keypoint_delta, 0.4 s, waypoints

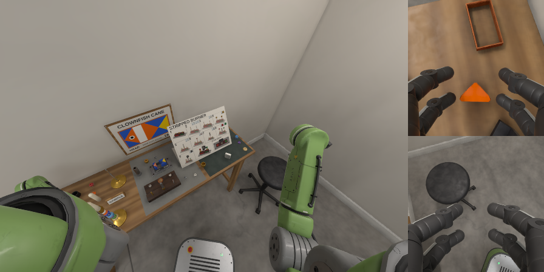R 437 530 302, 49 86 14, 28 -1 -96, 28, tips 18 -23 147, 18 22 146, -18 23 146, -18 -23 146. L -817 780 179, -47 87 -14, -28 0 96, 53, tips 18 34 147, 18 -34 147, -18 -34 147, -18 34 147. Base. Camera 832, 0 75 67, 100 0 0

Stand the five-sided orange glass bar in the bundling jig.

R500500500499500504501500496t500499500i500500500m500500500r500500500 L500499500500499500500499500t500499500i500501500m500500500r500500500 B500500500
